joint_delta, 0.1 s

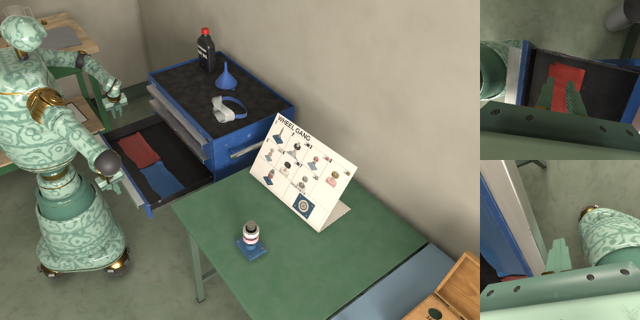R joints 58 69 -124 132 27 -69 26, 204 -295 733, 18 0 -98, -98 0 -18, 0. L joints 70 22 -89 107 108 -129 40, 382 97 853, 0 25 -97, 100 -2 0, 22. Torso joints 334. Base. Camera -27 -1598 2050, 42 60 -68, 82 -57 0

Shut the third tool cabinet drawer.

R514497506492522507484501 B500500500
